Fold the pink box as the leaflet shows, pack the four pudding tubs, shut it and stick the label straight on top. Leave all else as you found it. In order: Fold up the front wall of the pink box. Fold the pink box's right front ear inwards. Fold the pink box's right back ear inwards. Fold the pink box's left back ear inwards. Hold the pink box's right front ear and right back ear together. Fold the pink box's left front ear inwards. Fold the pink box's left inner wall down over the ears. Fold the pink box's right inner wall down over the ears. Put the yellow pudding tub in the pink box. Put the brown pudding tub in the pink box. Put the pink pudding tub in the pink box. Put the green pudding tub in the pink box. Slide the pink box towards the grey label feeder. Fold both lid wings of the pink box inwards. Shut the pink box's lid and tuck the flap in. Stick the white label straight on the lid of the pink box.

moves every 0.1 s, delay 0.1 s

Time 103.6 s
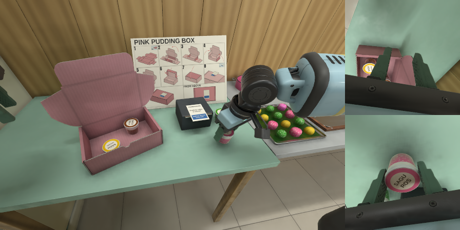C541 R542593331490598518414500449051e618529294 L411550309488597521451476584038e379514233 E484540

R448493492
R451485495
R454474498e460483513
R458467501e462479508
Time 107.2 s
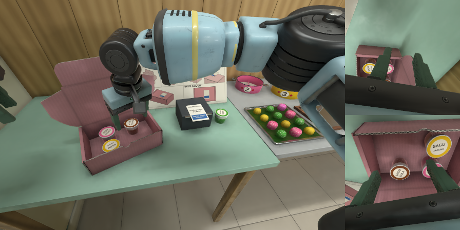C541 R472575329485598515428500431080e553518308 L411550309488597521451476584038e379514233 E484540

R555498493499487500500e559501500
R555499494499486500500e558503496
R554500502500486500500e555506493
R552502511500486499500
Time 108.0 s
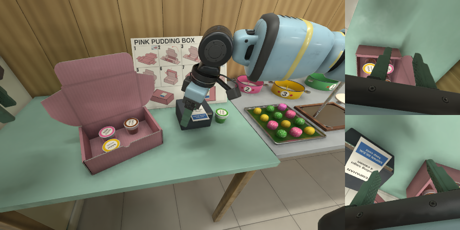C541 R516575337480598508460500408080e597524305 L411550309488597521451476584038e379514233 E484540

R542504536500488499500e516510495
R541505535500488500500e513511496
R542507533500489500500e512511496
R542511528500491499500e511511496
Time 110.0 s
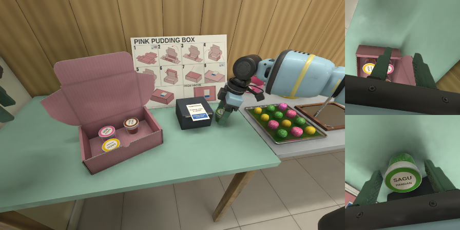C541 R548597361480598503484500401074e610538301 L411549309488597521451476584038e379513233 E484540

R500500499500500500497
hold
R500500500500500500497
hold
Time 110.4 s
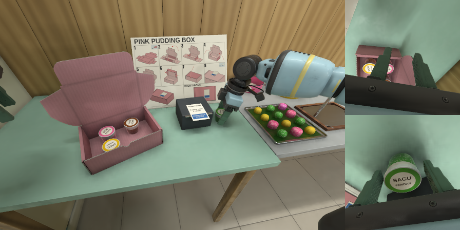C541 R548597360480598503484500401068e610538301 L411549309488597521451476584038e379513233 E484540

R500500500500500500497
hold
R500500500500500500497
hold
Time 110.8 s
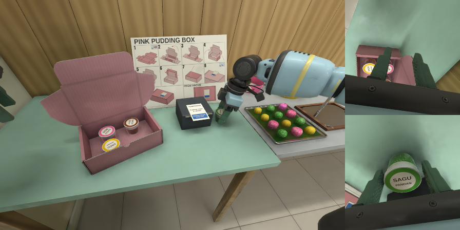C541 R548597361480598503484500401062e610538301 L411549309488597521451476584038e379513233 E484540

R500500500500500500497
hold
R500500500500500500497
hold
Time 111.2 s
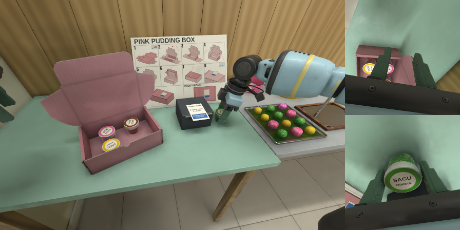C541 R548597361479598503484500401056e610538301 L411549309488597521451476584038e379513233 E484540

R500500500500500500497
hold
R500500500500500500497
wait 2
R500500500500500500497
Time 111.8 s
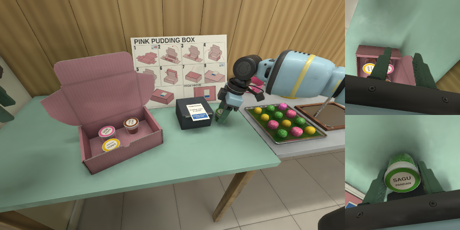C541 R548597361479598503484500401051e610538301 L411549309488597521451476584038e379513233 E484540

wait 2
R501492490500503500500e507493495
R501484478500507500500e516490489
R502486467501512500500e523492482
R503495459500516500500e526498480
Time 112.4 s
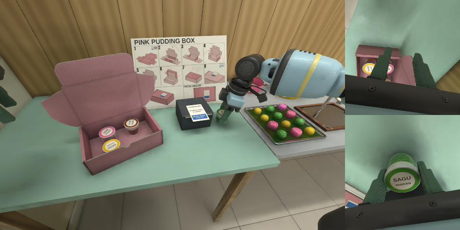C541 R548595356480598504479500402051e613537299 L411550309488597521451476584038e379514233 E484540

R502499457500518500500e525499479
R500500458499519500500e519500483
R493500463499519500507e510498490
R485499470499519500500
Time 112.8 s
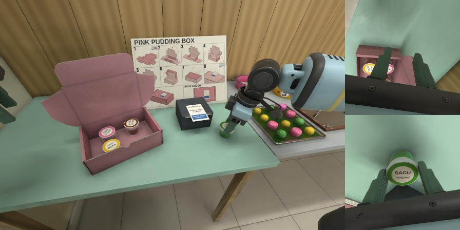C541 R549594339482598510455501411052e623536291 L411550309488597521451476584038e379514233 E484540

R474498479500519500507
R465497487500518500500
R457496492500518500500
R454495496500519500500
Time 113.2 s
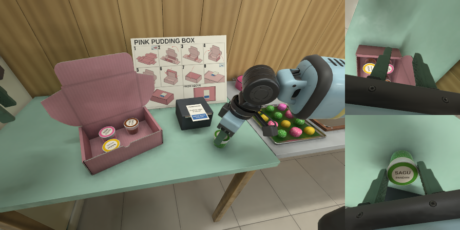C541 R540593329485598514432501427051e619534294 L411550309488597521451476584038e379514233 E484540

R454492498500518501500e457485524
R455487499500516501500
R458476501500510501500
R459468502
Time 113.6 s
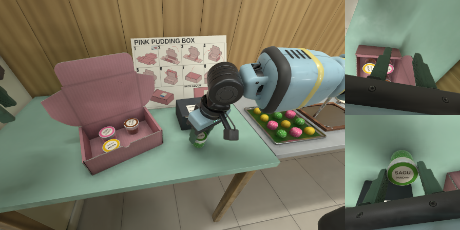C541 R520589327489598518415500447051e601528304 L411550309488597521451476584038e379514233 E484540

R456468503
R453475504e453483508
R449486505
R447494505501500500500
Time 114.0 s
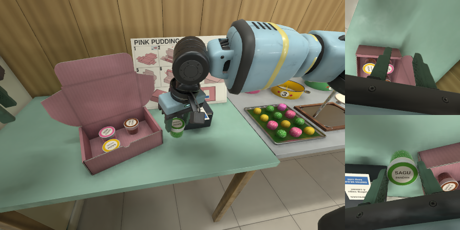C541 R501577328489598517414500449051e583522308 L411550309488597521451476584038e379514233 E484540

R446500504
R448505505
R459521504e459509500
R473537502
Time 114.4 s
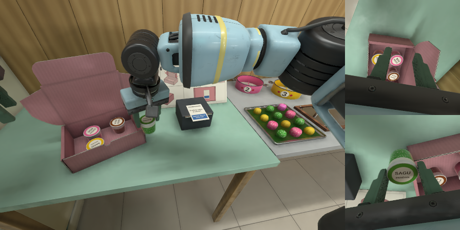C541 R479576330490598518414500449051e561522310 L411550309488597521451476584038e379514233 E484540

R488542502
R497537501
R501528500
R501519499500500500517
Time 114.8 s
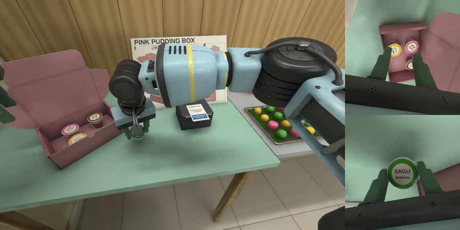C541 R471592330490598518414500449051e553529311 L411550309488597521451476584038e379514233 E484540

R502515499
hold
hold
hold
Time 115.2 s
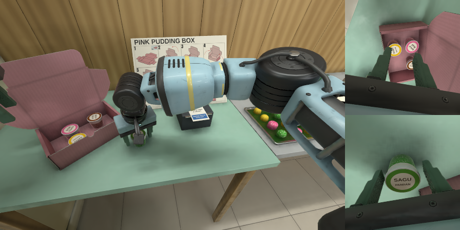C541 R471597330490598518414500449068e552532311 L411550309488597521451476584038e379514233 E484540

hold
hold
R499500503505496503500
R498501504510493506500e512496501
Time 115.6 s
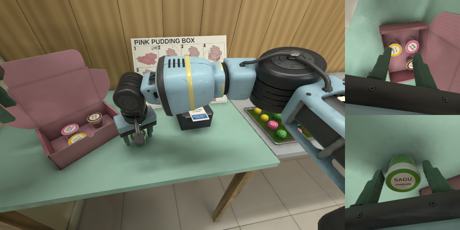C541 R471597330489598519414500449068e553532311 L411550309488597521451476584038e379514233 E484540

R498501504512491508500e514497502
R497501504511492508500e514497501
R498501503507495505500e509500501
hold
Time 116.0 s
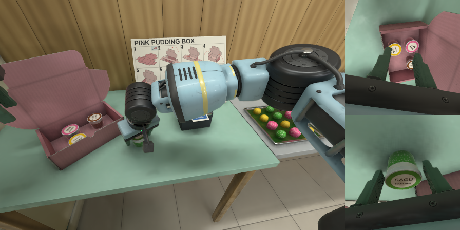C541 R470598332476592532421500439068e558531312 L411550309488597521451476584038e379514233 E484540

hold
R500500499500500500497
hold
R500500500500500500497
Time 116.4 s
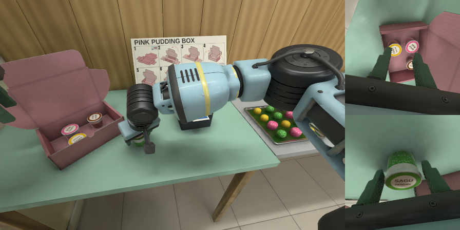C541 R470598332475591533421500439065e559532312 L411550309488597521451476584038e379514233 E484540

hold
R500500500500500499497
hold
R500500500500500500497
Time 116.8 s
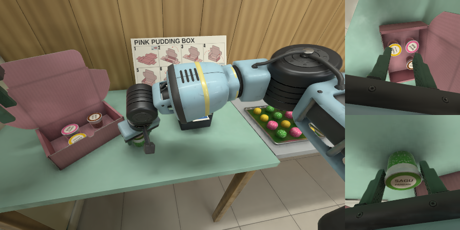C541 R470598332475591533421501439059e559532312 L411550309488597521451476584038e379514233 E484540

hold
R500500500500500500497
hold
R500500500500500500497
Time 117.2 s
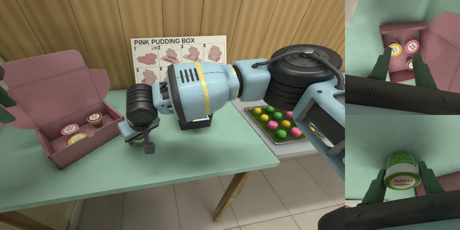C541 R470598332475591533421501439053e559532312 L411550309488597521451476584038e379514233 E484540

hold
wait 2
R498486501499500500497
R495472502499499500500
R489460504500495500500
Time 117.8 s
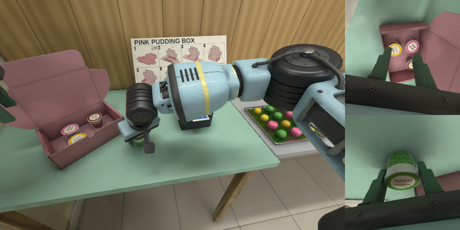C541 R470596332475592532421500439051e559531312 L411550309488597521451476584038e379514233 E484540

R485458506500490500500e494482495
R477462508500489500500
R469470510500490500500
R460483511500494500500
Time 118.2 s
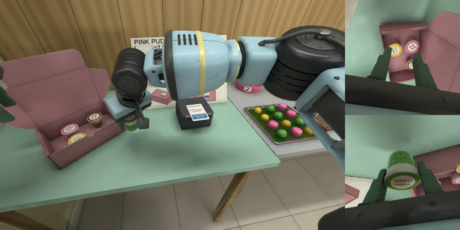C541 R463579334472592529429500430051e555524310 L411550309488597521451476584038e379513233 E484540

R455494513
R453501513
R456503512501500501500
R469513508e464512486
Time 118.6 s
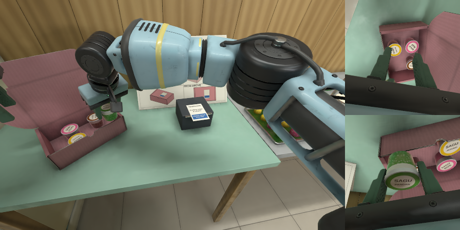C541 R445574339471592527433500426051e536527305 L411550309488597521451476584038e379513233 E484540

R483521505e479511492
R494517503501500500500
hold
hold
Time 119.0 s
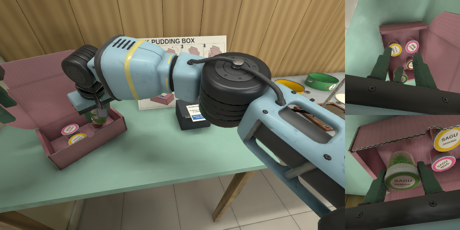C541 R436581342470592527433500426051e525532301 L411550309488597521451476584038e379514233 E484540

hold
R500512500
R500525500
R500529500
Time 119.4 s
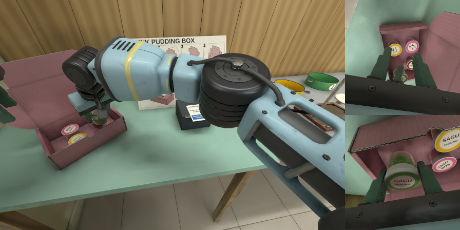C541 R436583342470591527433500426051e525533301 L411550309488597521451476584038e379514233 E484540

R501526501
R500521500
R500517500500500500515
R500509499
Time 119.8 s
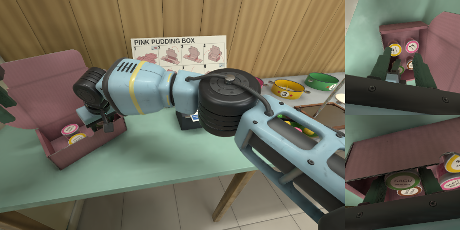C541 R436595342470591527433500426051e525539302 L411550309488597521451476584038e379514233 E484540

hold
hold
hold
hold
R500488500
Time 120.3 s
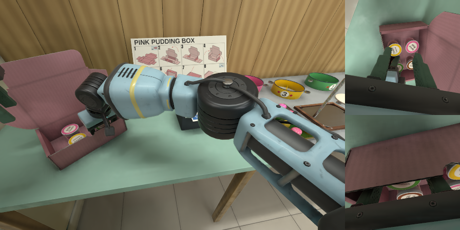C541 R436597342470591527433500426066e525541302 L411550309488597521451476584038e379514233 E484540

R501474500
R502464499e503477499
R503464500500500500470
R510470509
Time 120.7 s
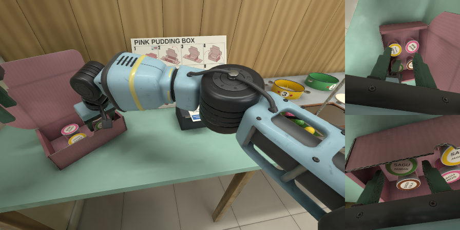C541 R436588342470591527433500426066e526535302 L411550309488597521451476584038e379514233 E484540

R517480518
R522492526
R522502527
R513516521
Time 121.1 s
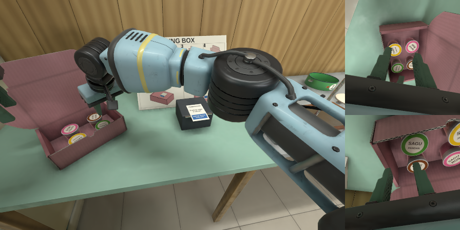C541 R442578348470591528433500426036e530531304 L411550309488597521451476584038e379514233 E484540

R502525513
R496526506
R496521504
R498513503
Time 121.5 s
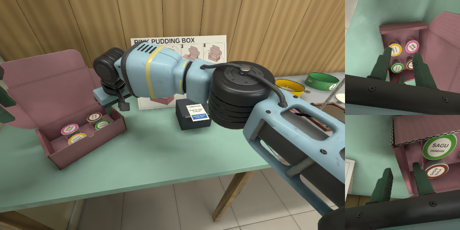C541 R445587355470591527433500426036e530537304 L411550309488597521451476584038e379514233 E484540

R499504501
hold
R499500499500500500464
R500500500
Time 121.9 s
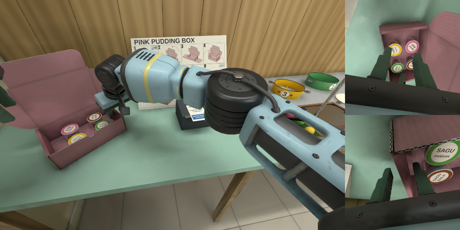C541 R444590356470591527433500426036e529539304 L411550309488597521451476584038e379514233 E484540

hold
hold
hold
hold
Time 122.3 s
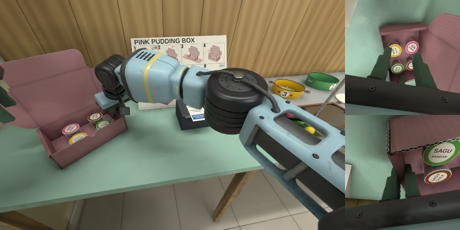C541 R444590356470591527433500426009e529539304 L411550309488597521451476584038e379514233 E484540

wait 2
R510500497500502500500e514492506
R521499493500505500500
R530499491500506500500
R533499489500507500500
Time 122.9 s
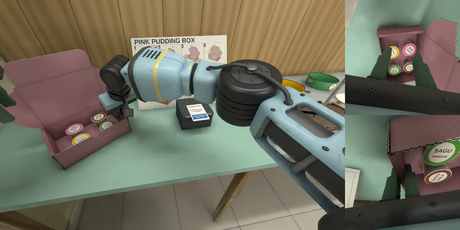C541 R450590354471591529429500429009e535536306 L411550309488597521451476584038e379514233 E484540

R534499488500507500500
R534499488500507499500
R534499488500507499500
R534499488500507500500e533487502
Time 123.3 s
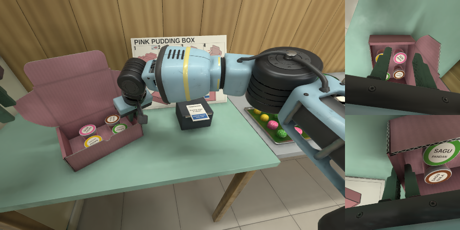C541 R465590349474591532422500437009e551532311 L411550309488597521451476584038e379514233 E484540

R534499488500507500500
R532499488500507500500
R528499489500506499500
R522499491500505499500
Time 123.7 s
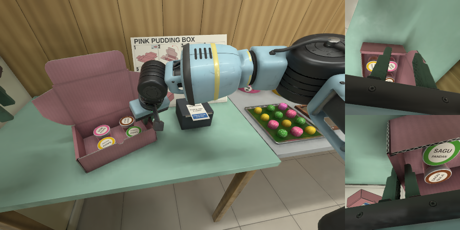C541 R479589344478591535416500446009e565527311 L411549309488597521451476584038e379513232 E484540

R513499495
R505499499499501500500
hold
hold
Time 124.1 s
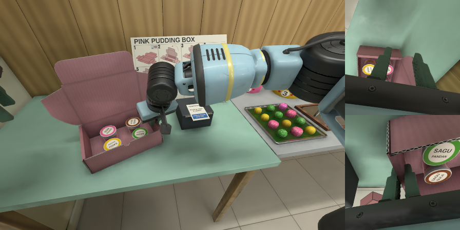C541 R484589342479591535414500449009e570526311 L411549309488597521451476584038e379513233 E484540

hold
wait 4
R500498499500500499519
hold
R500500500500500500500
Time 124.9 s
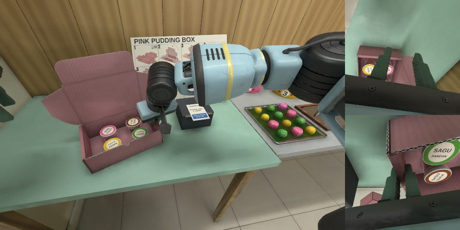C541 R484589342479591535414500449017e570526311 L411549309488597521451476584038e379513232 E484540

R500501500
R501491499
R502472497
R503464497500497499510e505481495
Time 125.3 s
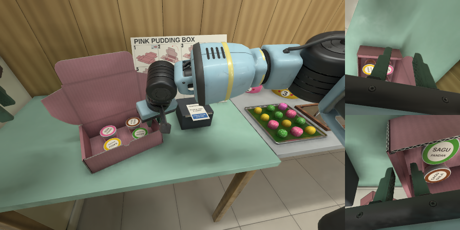C541 R484587342479591535414500449028e570526311 L411549309488597521451476584038e379513232 E484540

R504471499501491497500
R504481501501485495500
R503487503501482493500
R502489504501482493500
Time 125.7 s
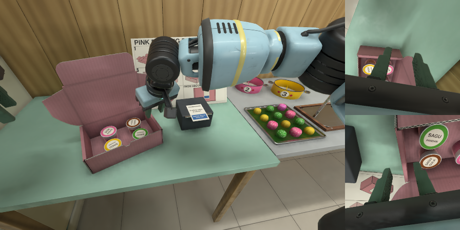C541 R485576341479592534421504439038e572521310 L411550309488597521451476584038e379514233 E484540

R502489503501482494500
R503488503502482494500
R504489504502482494500e501494498
R503489504501482494500
